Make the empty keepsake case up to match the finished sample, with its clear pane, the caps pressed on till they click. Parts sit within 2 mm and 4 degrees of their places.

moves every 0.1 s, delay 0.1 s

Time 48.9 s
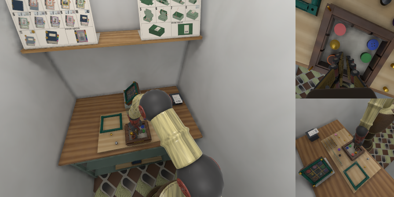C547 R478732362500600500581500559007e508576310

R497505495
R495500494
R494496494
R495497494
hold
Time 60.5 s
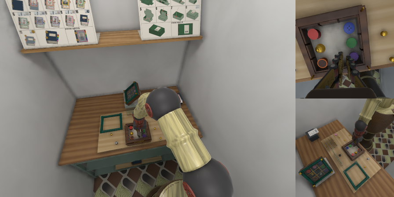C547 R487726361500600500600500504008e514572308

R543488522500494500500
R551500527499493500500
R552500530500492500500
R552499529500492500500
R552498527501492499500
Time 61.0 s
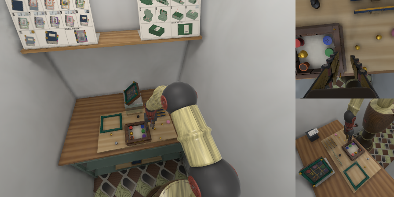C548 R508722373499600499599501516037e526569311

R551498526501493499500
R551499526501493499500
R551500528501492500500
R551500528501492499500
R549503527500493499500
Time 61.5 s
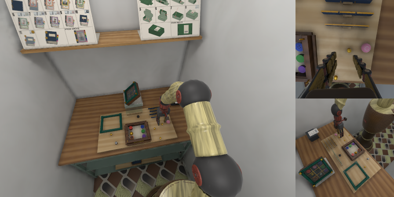C548 R533722387499600500596501529048e540573318

R544506523500493499500
R530512515
R514514506
R503510500
hold
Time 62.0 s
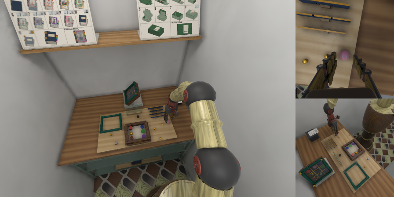C548 R548727395500600499593501536048e549580324

hold
R501498498501500500500
Re501502508
R501499499
hold
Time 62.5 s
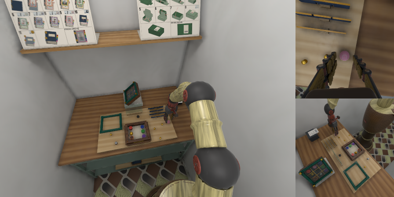C548 R548727395500600500593500536048e549580325

hold
R501502498
R501507497
R501513497
R500514499
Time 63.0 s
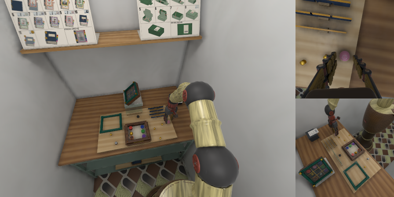C548 R548730395500600500593500536048e549581326

R500513499
R500509498
R501503498
hold
hold
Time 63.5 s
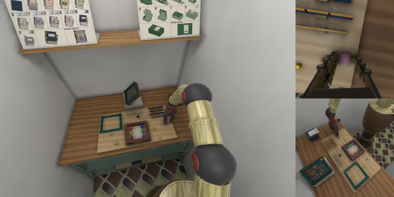C548 R548735395500600500593500536048e549585328

R501498499500500500479
hold
hold
hold
hold
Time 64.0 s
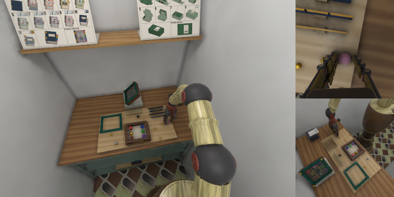C548 R548735395500600500593500536044e549585328

hold
hold
hold
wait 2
R501491499
R499483499
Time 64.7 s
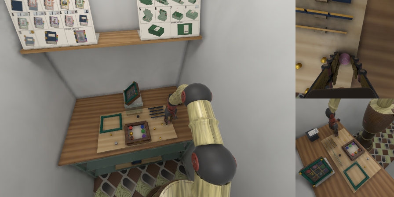C548 R548735395500600500593500536032e549585328

R488474497
R475473493
R460479490
R451487488
R446493488
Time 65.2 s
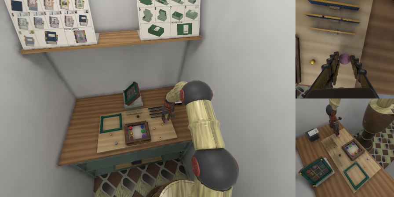C548 R539725393500600500593500536032e543578323

R446493488
R446493487
R446492487
R446492487
R446493487
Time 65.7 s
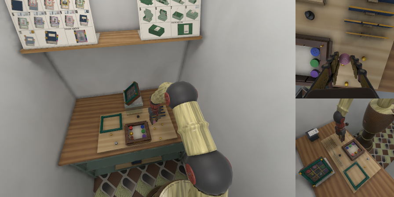C548 R512723387501600500593499536032e529575319

R446493487
R446493488
R448496488
R454502489
R470510491
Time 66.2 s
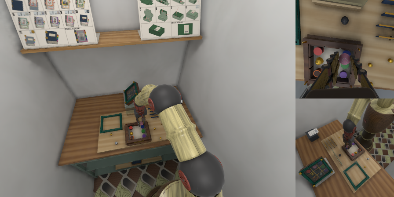C548 R485720382501600500593499536032e515576315

R487513496
R499509498
hold
hold
hold
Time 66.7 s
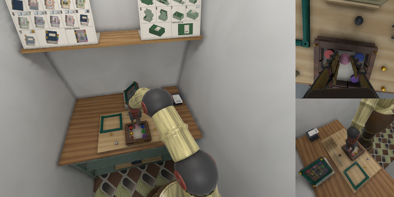C548 R477725380500600500593500536032e510579315

hold
R500503499
R501507498
R501513498
R501515499
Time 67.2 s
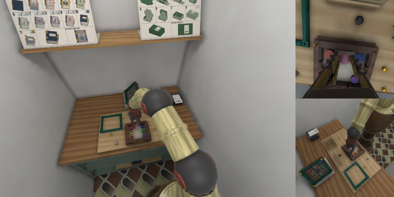C547 R477727380500600500593500536032e510581316

R501514499
R501509498
hold
R501499498
hold
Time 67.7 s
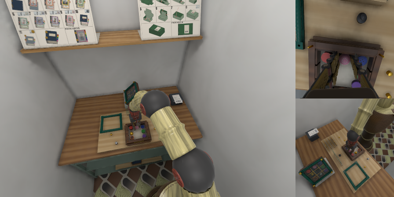C548 R477733379500600500593500536032e509584318

R501499499
hold
R501499499
R501500499
R501501499500500500510
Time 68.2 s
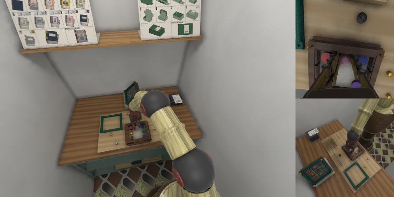C548 R477733380500600500593500536032e509585318

R501500499500500500504
hold
hold
hold
hold
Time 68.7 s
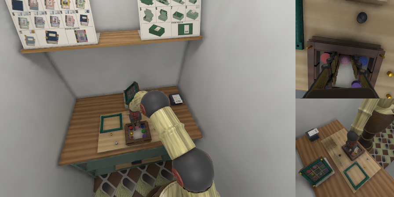C548 R477734380500600500593500536035e509585318

hold
hold
R501490499
R499481498500501500497
R493471493501503500500
R486469485500505500500
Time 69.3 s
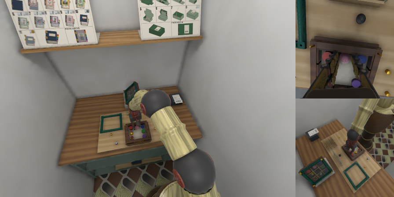C548 R477729379500600500594500535036e509583317

R473477475500510500500
R463490466500514500500
R457499461500517500500
R456500461500517500500
R457499461499517500500
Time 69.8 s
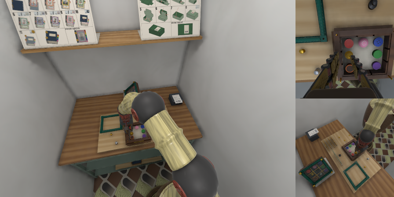C547 R461723366500600501599500514033e503576308

R458498460499517501500
R460499461500517501500
R463501464500516501500
R474507475500511500500
R487512487
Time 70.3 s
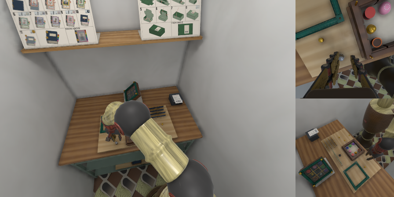C547 R440724348500600501599500486033e491576298

R497510496
hold
hold
hold
hold
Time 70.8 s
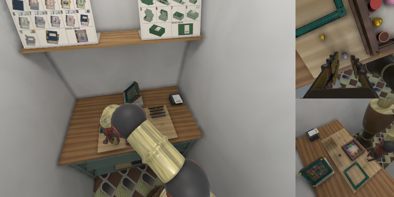C547 R438727346501600500599500484033e488579297

hold
R501506500500500501500
R501513500
R502516499
R501512499
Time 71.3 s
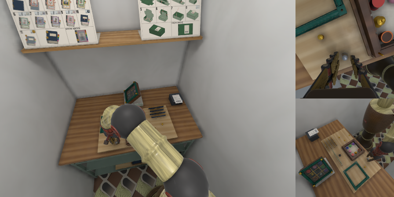C547 R438731346500600500599500484033e487581299

R501506499
hold
hold
R501498498500500500479
hold
hold
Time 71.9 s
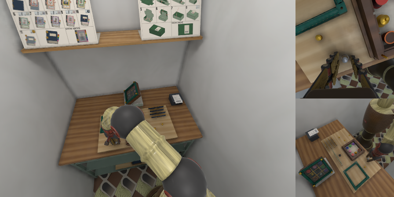C547 R438734346500600500599500484033e487583300

hold
hold
hold
hold
hold
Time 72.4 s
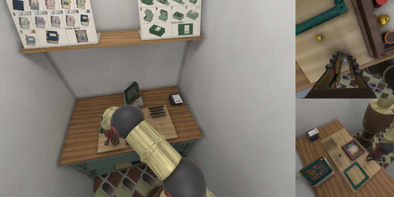C547 R438734346500600500599500484019e486583299

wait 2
R501489499
R503480500
R513470504
R528469507
R544476511
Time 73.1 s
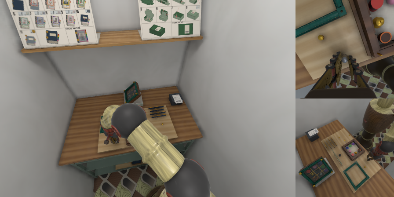C547 R440728347500600501599500484018e490579298

R554487513
R559495515
R559495516
R558495515
R555496514500500499500
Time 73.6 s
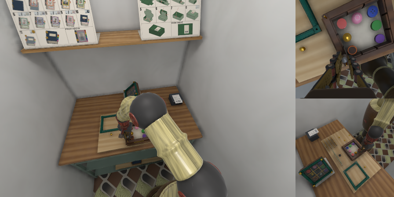C547 R465721354499600500599501484018e504570301

R540503509
R522509505
R507509501
R501503500
hold
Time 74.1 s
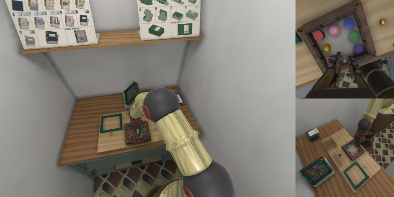C547 R481724358500600500599500484018e511570305

hold
hold
hold
R501503499
R502507499
